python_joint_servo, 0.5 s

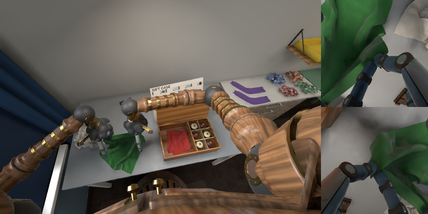R joints 23 59 -101 116 57 -95 5, 451 64 173, 0 0 -100, 1 100 0, 0, tips 0 -9 179, 116 0 177, 0 10 179, -116 0 177. L joints 79 54 -110 131 50 -100 -35, 454 263 172, 0 0 -100, 1 100 0, 0, tips 0 12 179, 115 0 177, 0 -7 179, -115 0 177. Torso joints 507. Base. Camera 107 -11 939, 55 -11 -83, -19 -98 0
right.servo_j([0.407, 1.023, -1.760, 2.026, 0.996, -1.653, 0.085])
right.gripper.move(0.000)
right.move_thumb(0.000, -0.009, 0.179)
right.move_index(0.116, 0.000, 0.177)
right.move_middle(0.000, 0.010, 0.179)
right.move_ring(-0.116, 0.000, 0.177)
left.servo_j([1.371, 0.942, -1.918, 2.285, 0.875, -1.748, -0.619])
left.gripper.move(0.000)
left.move_thumb(0.000, 0.012, 0.179)
left.move_index(0.115, 0.000, 0.177)
left.move_middle(0.000, -0.007, 0.179)
left.move_ring(-0.115, 0.000, 0.177)
torso.move(0.507)
base.move(0.000, 0.000, 0.000)

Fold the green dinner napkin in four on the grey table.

right.servo_j([0.407, 1.023, -1.759, 2.027, 0.996, -1.655, 0.085])
right.move_thumb(0.000, 0.008, 0.169)
right.move_middle(0.000, -0.013, 0.164)
right.move_ring(-0.116, 0.000, 0.176)
left.servo_j([1.370, 0.944, -1.917, 2.286, 0.877, -1.749, -0.618])
left.gripper.move(0.001)
left.move_thumb(0.000, -0.004, 0.170)
left.move_middle(0.000, 0.016, 0.163)
torso.move(0.555)
